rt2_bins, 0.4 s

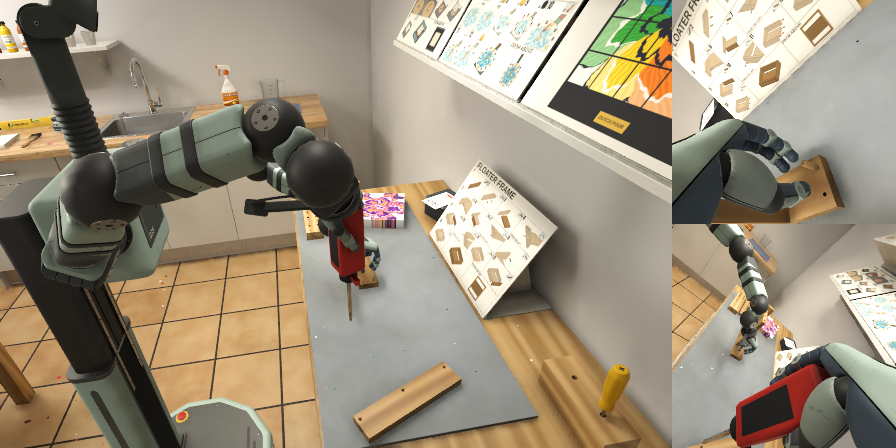R 508 -352 473, 3 14 -99, 35 93 14, 25, tips -17 18 97, 18 51 103, 7 60 105, -12 61 101. L 634 65 77, 0 0 -100, -94 -33 0, 20, tips 13 -23 105, 20 -55 105, 5 -55 105, -8 -34 55. Base. Camera 451 -868 816, 9 85 -53, 99 -15 -7

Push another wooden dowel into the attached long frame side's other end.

0 128 128 128 128 128 128 223 128 128 128 128 128 128 128 128 128 128 128 128 127 127 118 128 128 128 191 128 128 128 128 128 128 128 128 128 128 128 128 128 128 128
